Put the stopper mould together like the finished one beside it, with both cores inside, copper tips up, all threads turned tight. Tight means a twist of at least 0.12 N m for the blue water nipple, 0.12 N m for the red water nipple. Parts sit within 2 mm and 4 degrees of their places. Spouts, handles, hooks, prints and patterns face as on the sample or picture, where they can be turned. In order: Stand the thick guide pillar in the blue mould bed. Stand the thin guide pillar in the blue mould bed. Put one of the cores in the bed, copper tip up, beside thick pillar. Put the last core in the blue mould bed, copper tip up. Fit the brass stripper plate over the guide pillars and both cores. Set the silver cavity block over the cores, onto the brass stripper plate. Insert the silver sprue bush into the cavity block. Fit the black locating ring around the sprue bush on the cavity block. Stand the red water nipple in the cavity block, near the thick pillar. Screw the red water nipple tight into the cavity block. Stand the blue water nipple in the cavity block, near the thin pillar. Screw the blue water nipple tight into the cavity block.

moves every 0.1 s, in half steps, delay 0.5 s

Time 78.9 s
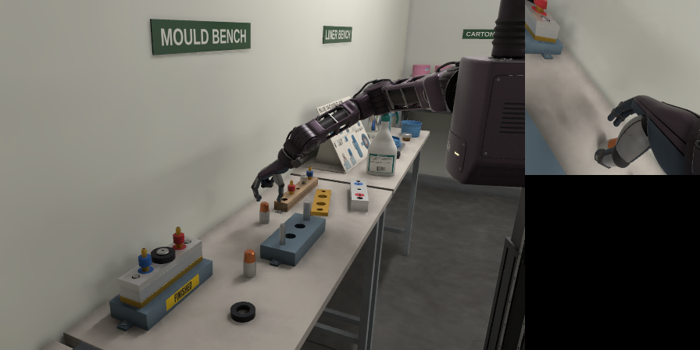C518 R504612543500600499403500523046t513510604i520569605m505568605r492534555l482533550e585543562

hold
hold
hold
R499510498t500501500i500499500m500499500
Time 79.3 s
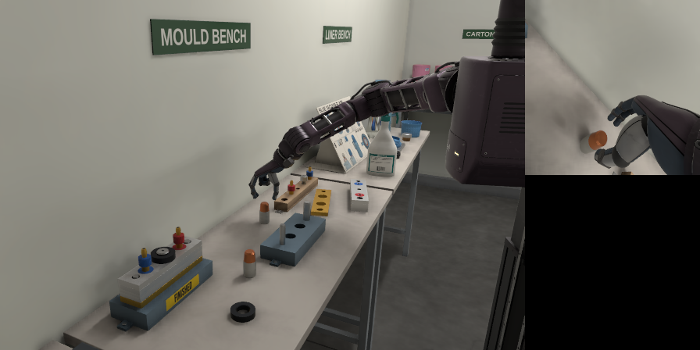C518 R502616553500600500406501533046t513510604i520569605m505568605r492534555l482533550e584544561

R499524498
R499536498
R501540497
R501536497
R502528499
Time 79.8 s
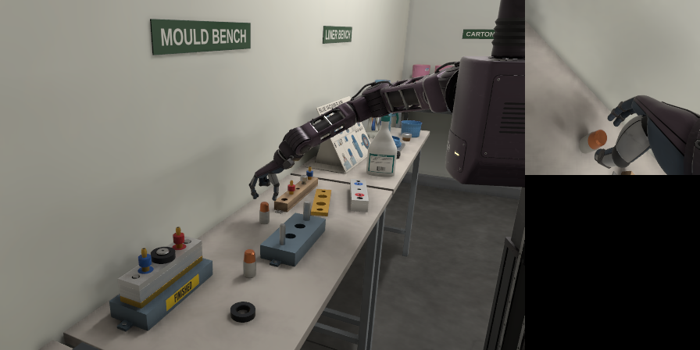C518 R502616554500600500406500534046t513510604i520569605m505568605r492534555l482533550e584544561

R502514499
hold
hold
hold
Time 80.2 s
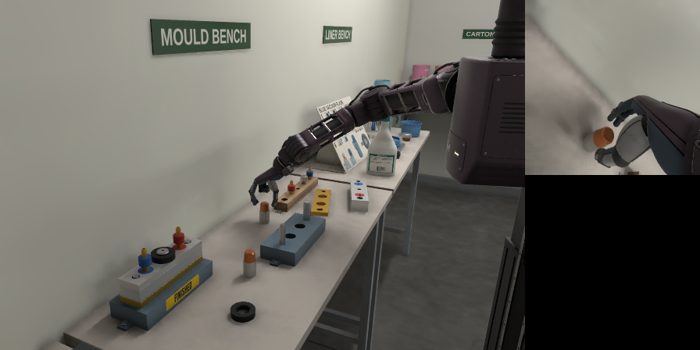C518 R502622554500600500406500534044t513511604i520568605m505567605r492534555l482533550e583547559

Rt500505500i500495500m500495500
hold
Ri500495500m500495500
Rt500504500i500494500m500495500
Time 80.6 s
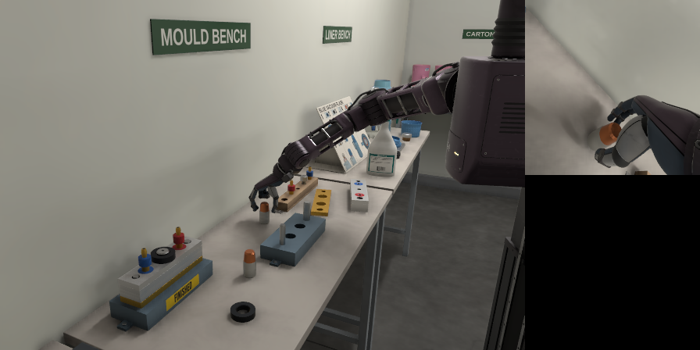C518 R502626554500600500406500534044t513511604i520568606m505567605r492534555l482533550e582549558

Rt500504500i500494500m500495500
Ri500494500m500495500
Rt500504500i500494500m500495500
Rt500504500i500494500m500495500
Rt500501500i500499500m500495500
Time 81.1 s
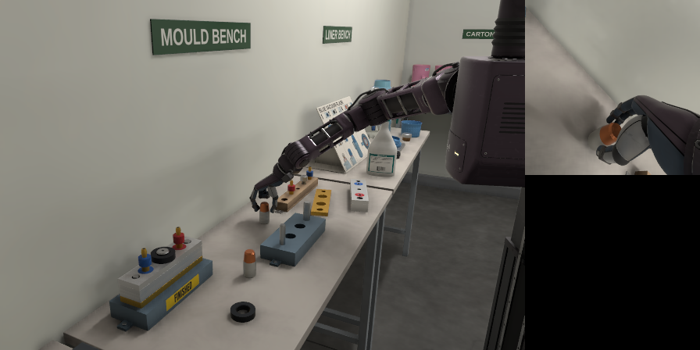C518 R502626554500600500406500534035t513515604i520563606m505562605r492534555l482533550e582549558

Rt500504499i499497499m500498499
Rt501513497i498494498m500495498r500500498l500500498
Rt502519495i498490497m500493496
R501492497t501515497i499493498m500494498r500500497l501500498
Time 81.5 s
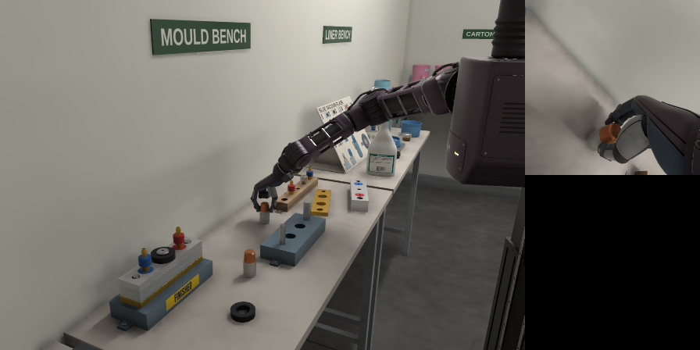C518 R502626554500600500406500534025t513519604i520556606m505557605r492534555l482533550e582549558

R502480496500498500500t501516496i499491497m500493497l501500498
R511464487500496500500r500500498
R527452471500492500500t501518495i499490497m500491497r500500498l500500498
R544448452500486500500t502520494i498489497m500491496r500500498l500500498
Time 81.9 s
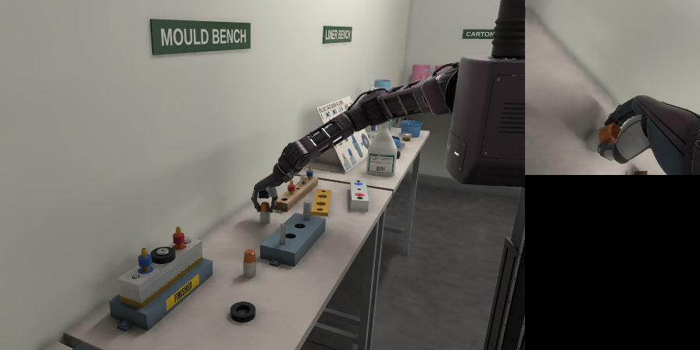C518 R502626554500600500406500534022t513520604i520555605m505555605r492534554l482533549e582549558

R559454437500480500500t502521494m500490496r500500498
R568464425500478500500r500500498l500500498
R573474422500476500500r500500498l500501498e541476516
R570482424500478500500m499490496e535480513
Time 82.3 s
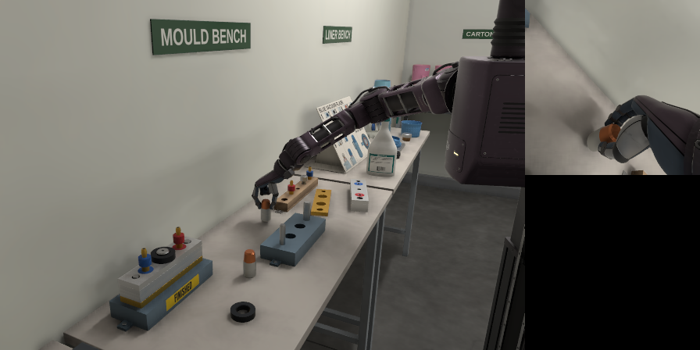C518 R504621551500600500405500531022t513520604i520554605m505555605r492534551l483533547e585547561

R561488433499480498500e527490508
R548500447499484498500r499501499l500501499
R530508464499488498500
R519510480
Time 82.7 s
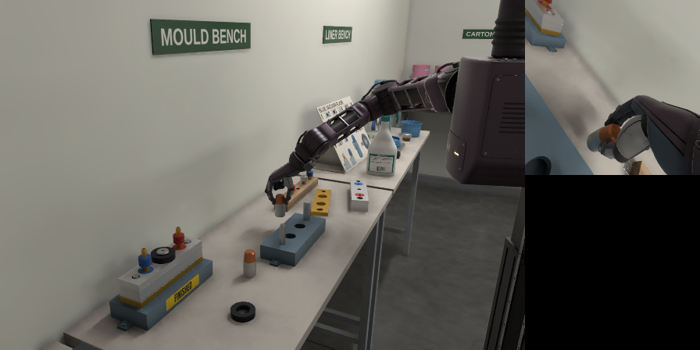C518 R514614540500600500402500520022t513520604i520554606m506555605r492534549l482533545e592543564

R507506492500498500500
R502500496r500501499l500501500
hold
hold
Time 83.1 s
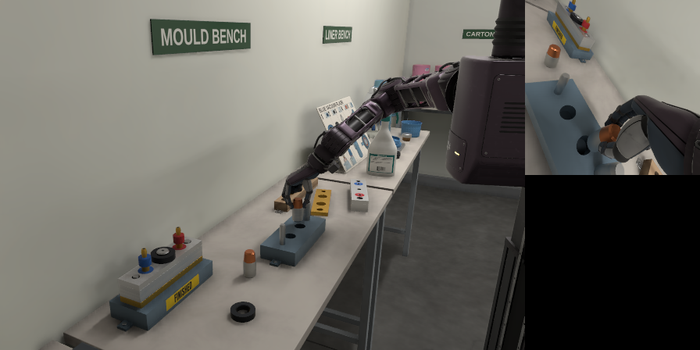C518 R525613529500600500400500507021t513520604i520554606m505555605r492534548l482534543e597541565

hold
R498504497499500503500
R497512495
R500516496
R501516497501500502500
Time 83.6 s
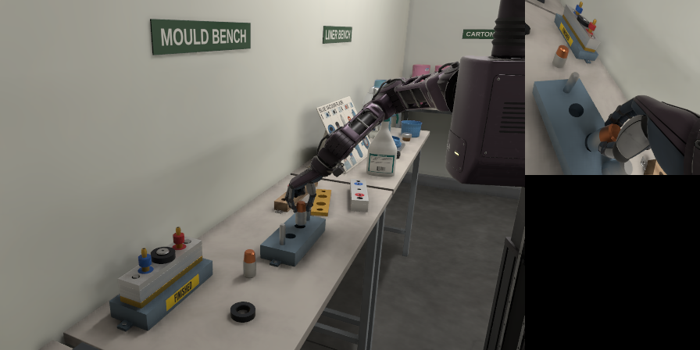C518 R527614527500600500400500505021t513520604i520554606m505555605r491535547l482535543e598542565

R501518497
R501524497
R502530499
R500532500
R501534502
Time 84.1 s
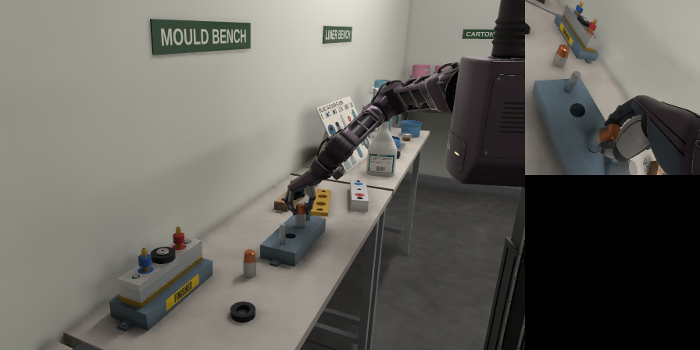C518 R526616527499600500400499505021t513520604i520554606m505555605r491535547l482535543e597543565

R501532502
R501530502
R503528501
hold
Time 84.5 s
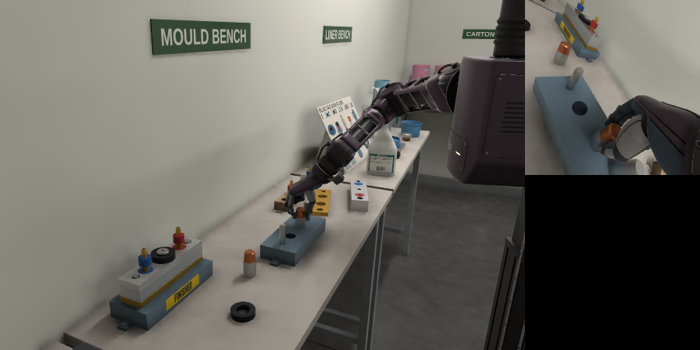C518 R526619527497600500400497505021t512520604i520554606m505555605r491535547l482535543e597545564

hold
hold
hold
hold
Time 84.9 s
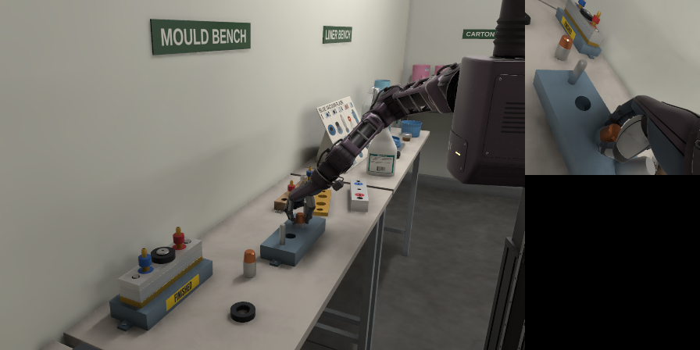C518 R526623527497600500400497505021t512520604i520554605m505555605r491535547l482535543e596547564

R501516502t501511497i499494498m500495498
R502508499t500499500i500499500m500499500
R502502499t500498500i500502500m500502500
R501498497t500496500i500504500m500504500
R501492497t500491500i500513500m500511500r500500501l500500501
R501486497t500489500i500516499m500513500r500499505l500498504
R501476497t500494500i500511499m501509500r500499504l500499503
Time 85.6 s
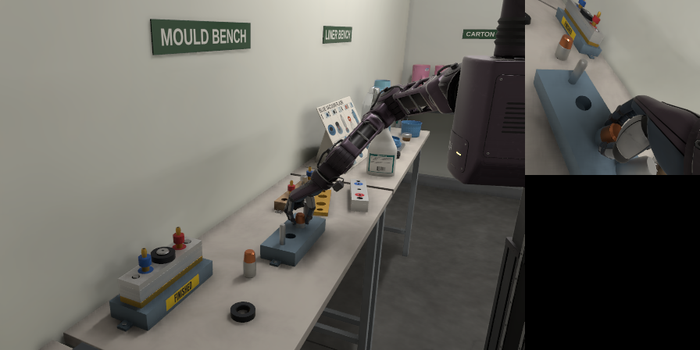C518 R526624527497600500400497505022t512520604i520554605m504555605r491535547l482535543e596547564

R500464496i500503499l501498505
R494442490t500501500i500499500r500498503l500500502
R483428475
R465440446l500500501e456492491
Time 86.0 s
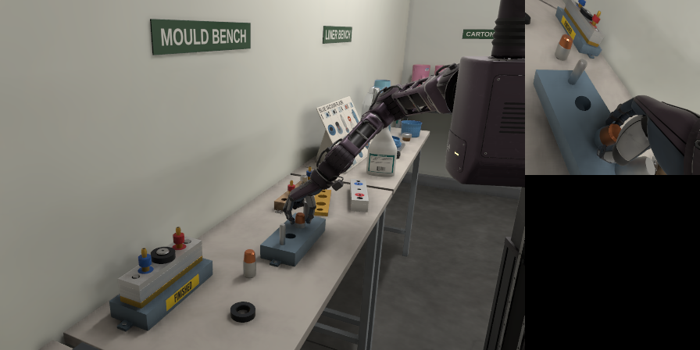C518 R526623527498600500400498505036t512514604i520562606m504562605r492535547l481535543e596547564

R446464418r500500501e419510475
R433486402501500497500r500501502l501499502
R430498397
R431502399
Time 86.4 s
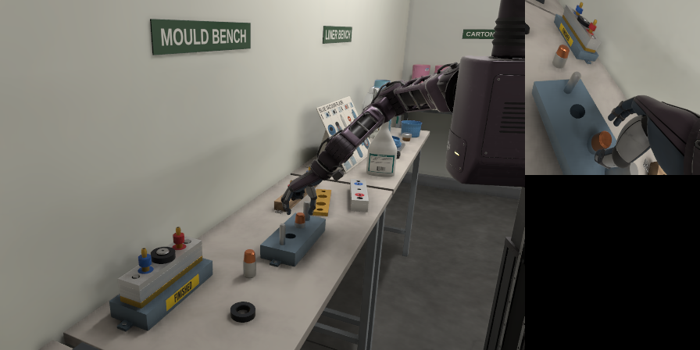C518 R526614526498600500400498506046t512509604i520569605m505568605r492533552l482533548e597544565

R434502400500502500500
R433502398
R436504399500502500500e415520419
R443516411e431520422
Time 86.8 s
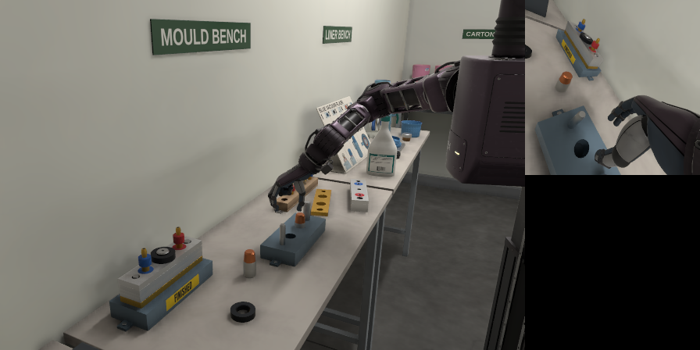C518 R515608510499600500400499505046t512510604i520569605m505568605r492533554l482533549e584545561

R452528428e450522432
R473538456500500500500e472524451
R487534477
R498522492
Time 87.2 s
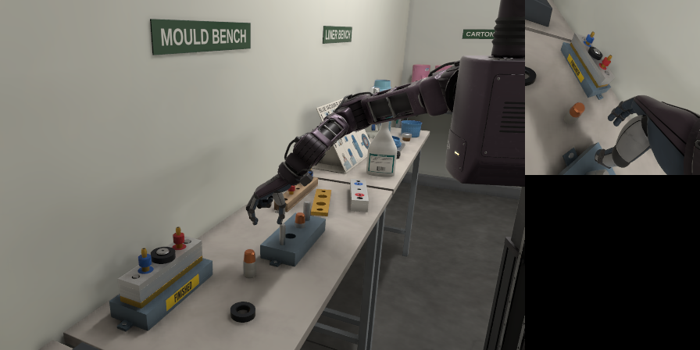C518 R502608491500600500400500506046t512510604i520569605m505568605r492533555l482533550e565552547

hold
hold
hold
hold
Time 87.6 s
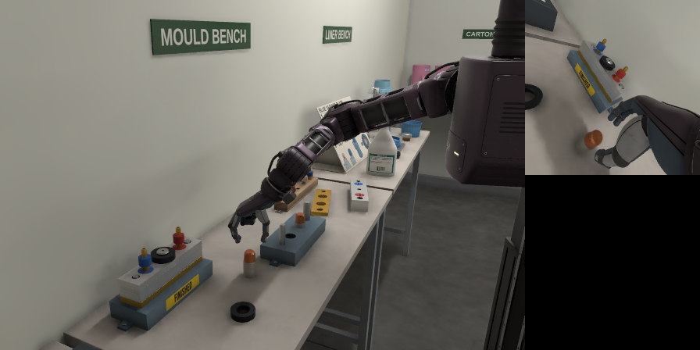C518 R493614478500600500400500507046t512510604i520569605m505568605r492533555l482533550e554556533

hold
hold
hold
R502498499
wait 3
R501510497t501504500i500498500m500499500
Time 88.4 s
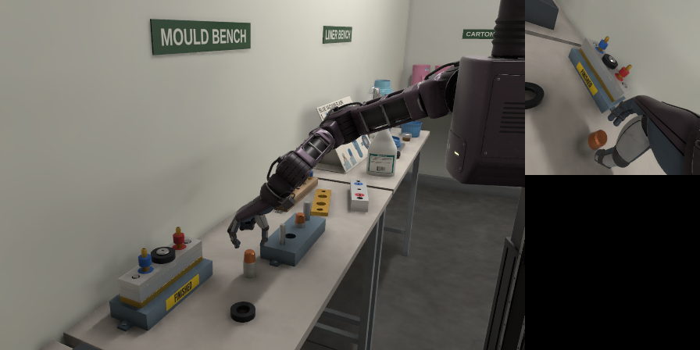C518 R493616478500600500400500507046t512510604i520569605m505568605r492533555l482533550e554557532

R501524497t501511499i500495500m500496500r500501499l500500499
R502536499t501505500i500498500m500498500r500501500l500500501
R502540499t500498500i500501500m500500501
R502536499i500502500r500500501l500500501
R501526497m500501500
R501516497
hold
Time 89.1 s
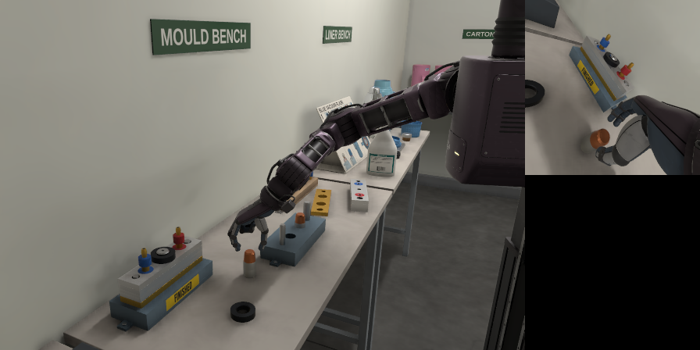C518 R493619478500600500400500507038t513516604i520566605m505566605r492534555l482533549e554558532

R502500499
hold
hold
Rt500505500i500495500m500495500
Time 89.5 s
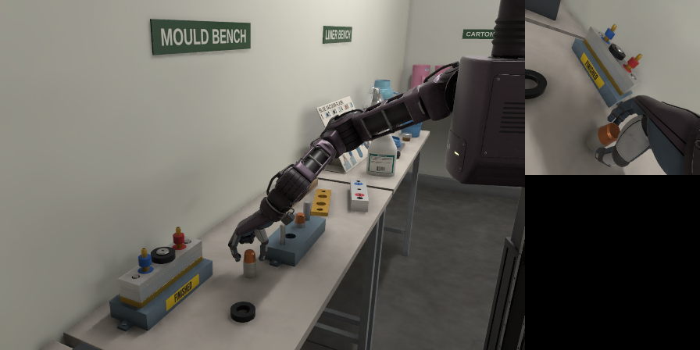C518 R493625478500600500400500507043t513512604i520567605m505567605r492534556l482533550e555562530

hold
Rt500505500i500495500
Rt500504500i500495500m500495500
Rt500504500i500496500m500495500
Ri500496500
Rt500504500i500496500m500495500
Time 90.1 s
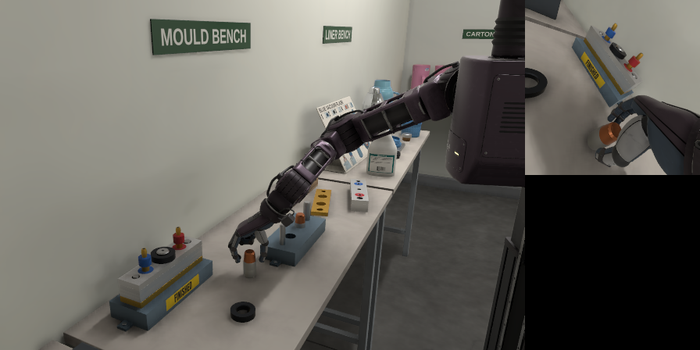C518 R493626478500600500400500507042t513512604i520566605m505566605r492534556l482533550e555563530

Rt500504500i500496500m500495500
Rt500504500i500496500m500495500
Rt500505499i500499500m500499499l500500499
Rt501513497i499496499m500496498r500500498l500500498
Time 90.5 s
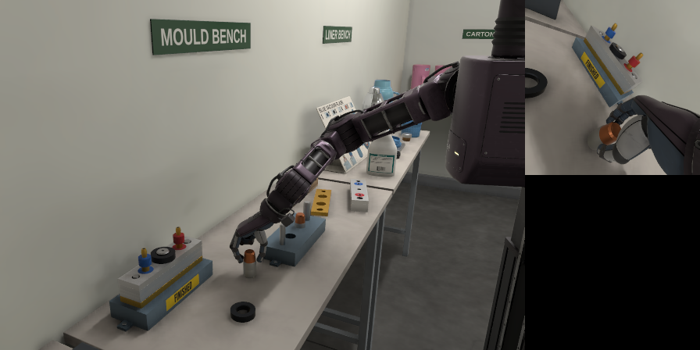C518 R493626478500600500400500507029t513518604i520560605m505560605r492534556l482533550e555563530

Rt502521493i499492497m499492496l501500498
R501492497i498491497m499491496r500500497l501500498
R501478497t502521494i499489497m499489496l501501498
R501456497t501520494m500488496r500500498e493474511
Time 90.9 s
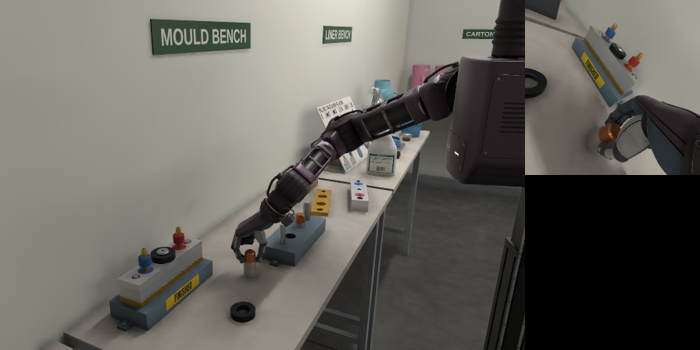C518 R493626478500600500400500507024t513519605i520556605m505556606r492534556l482533550e555563530

R502434499r500500498l500500498e491462517
R508416507i498489497r500500498l500500498e497456527
R519406521e508452542
R535414542r500500498l500500498e525456557
R552434563e544458569
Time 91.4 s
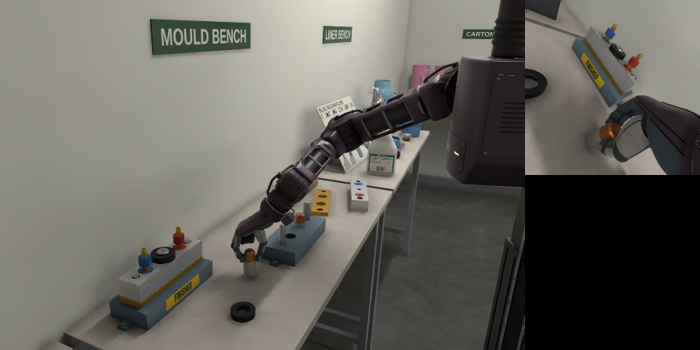C518 R493625478500600500400500507022t513522604i520557605m505556605r492534553l483533548e555562530

R561454576500498500500
R567466582t502520494r500501498l500501499
R567472582500498500500
R569478581
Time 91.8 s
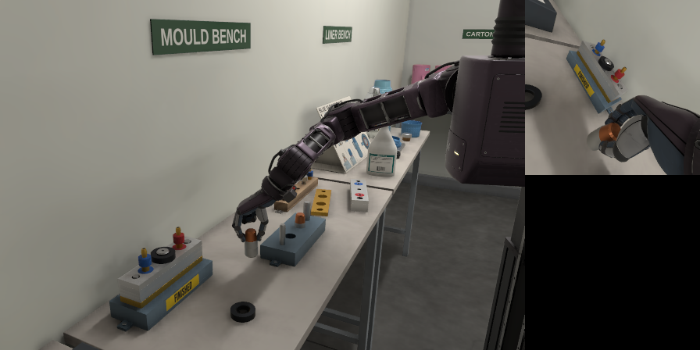C518 R494610480500600500400500507022t512522604i520556605m505556606r492534551l482533546e555554535

R563500575502498499500
R551534561
R533562539r499501499l500501499
R517570518e520520503
